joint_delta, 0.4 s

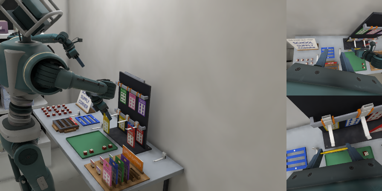R joints 70 -1 -106 77 41 -70 93, 497 73 137, 50 1 -87, 0 -100 0, 74. L joints 110 86 -99 127 -98 67 -152, 441 326 416, 55 -15 -82, -26 -97 0, 40. Torso joints 485. Base. Camera -289 -1354 866, 56 76 -34, 82 -57 7

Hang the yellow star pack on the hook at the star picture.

R499495505477505507488496 B500500500
